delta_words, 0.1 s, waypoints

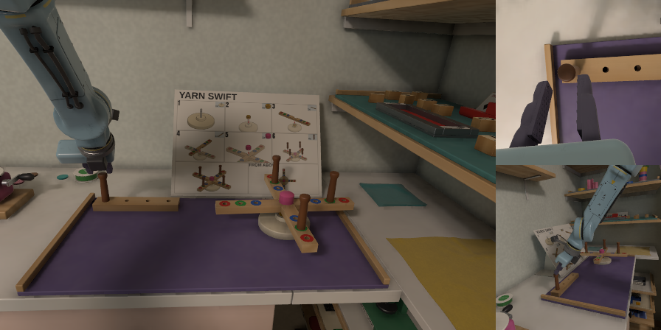R -308 299 675, -12 81 58, 98 0 21, 29. Camera 418, 2 38 93, 100 -5 0

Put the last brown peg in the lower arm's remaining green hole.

R down 22 away 3
